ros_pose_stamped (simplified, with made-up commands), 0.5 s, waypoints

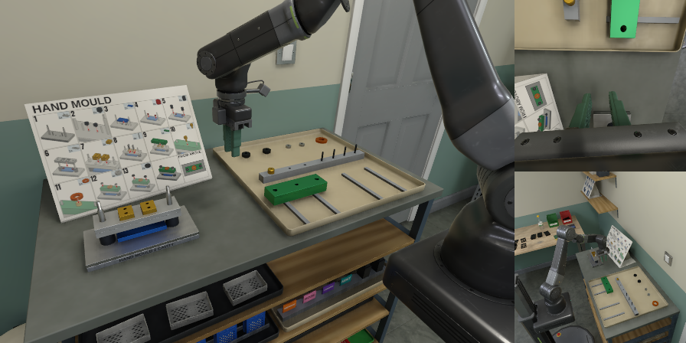R 555 291 166, 0 0 -100, -99 -11 0, 26. Base. Camera -113 575 499, 77 -42 -48, -46 -89 3
pose: {position: {x: 0.5549, y: 0.2914, z: 0.1663}, orientation: {x: -0.744, y: 0.668, z: 0.002, w: 0.001}}
gripper: {position: 0.0258}
base: {forward: 0.0000, left: 0.0000, turn_left: 0.000}

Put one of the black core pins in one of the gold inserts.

pose: {position: {x: 0.5912, y: 0.0940, z: 0.1564}, orientation: {x: -0.772, y: 0.635, z: 0.002, w: 0.001}}
base: {forward: -0.0001, left: 0.0000, turn_left: 0.000}
